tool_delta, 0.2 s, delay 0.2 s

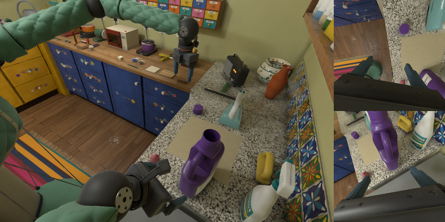R 22 446 200, 54 71 45, 64 0 -77, 110. L 93 381 701, -1 100 0, 61 0 -80, 88. Camera 639, 3 66 75, 100 -5 0

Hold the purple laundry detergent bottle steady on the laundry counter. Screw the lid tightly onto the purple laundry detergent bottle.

R482515572508521493500 L566536571499501485500
